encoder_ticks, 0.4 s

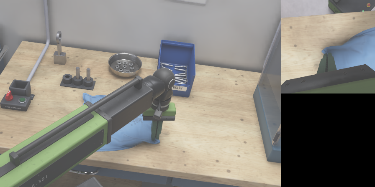R joints 81 161 -3 -92 134, 139 -666 14, -5 2 -100, 58 81 -1, 3. Torso joints 668. Camera -464 24 987, 54 -53 -65, -63 -77 10
2973,161,2016,1002,3575,3,668

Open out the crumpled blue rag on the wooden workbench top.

2903,196,1825,898,3620,6,668
